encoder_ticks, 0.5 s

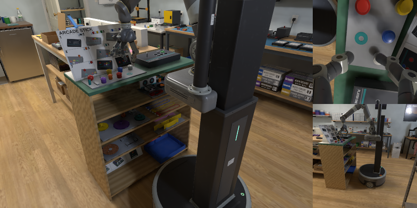R joints -10 18 8 109 -21 63 -10, 535 141 981, 0 -1 -100, 97 23 0, 42, tips 0 -34 176, 30 124 157, 0 32 178, -30 124 157. Torso joints 718. Base. Camera -544 697 1335, 72 -50 -49, -58 -82 -2
1936,2254,2141,3283,1811,2765,1930,42,0,-34,176,30,124,157,0,32,178,-30,124,157,718,0,0,2048

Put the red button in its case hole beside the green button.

1847,2287,2171,3287,1808,2722,2055,43,0,-34,176,30,124,157,0,33,179,-30,124,158,718,0,0,2048
